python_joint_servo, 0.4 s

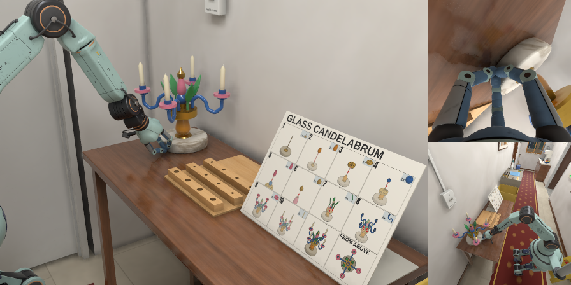R joints 10 34 108 -41 -18 30, 604 -73 26, 67 6 -74, 74 6 67, 3, tips 0 -13 147, 7 -4 141, -7 -4 141. Torso joints 175. Base. Camera -361 -1297 669, 65 66 -38, 71 -70 -1
arm.servo_j([0.181, 0.593, 1.878, -0.723, -0.306, 0.523])
arm.gripper.move(0.003)
arm.move_thumb(0.000, -0.013, 0.147)
arm.move_index(0.007, -0.004, 0.141)
arm.move_middle(-0.007, -0.004, 0.141)
torso.move(0.175)
base.move(0.000, 0.000, 0.000)

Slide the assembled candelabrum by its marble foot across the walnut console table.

arm.servo_j([0.188, 0.574, 1.917, -0.683, -0.336, 0.476])
arm.gripper.move(0.002)
arm.move_thumb(0.000, -0.010, 0.145)
arm.move_index(0.006, 0.007, 0.144)
arm.move_middle(-0.005, 0.007, 0.144)
